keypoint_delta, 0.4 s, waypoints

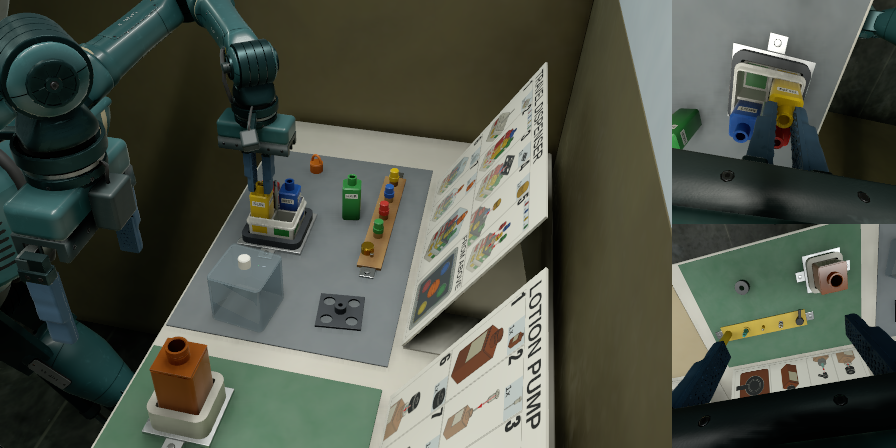R -210 425 454, 0 100 0, 23 0 97, 110. L -116 636 909, 0 100 0, -97 0 23, 15. Base. Camera 743, 0 62 79, 100 -1 0

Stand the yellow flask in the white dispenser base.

R500500500 L500514500507500499493500502 B500500500
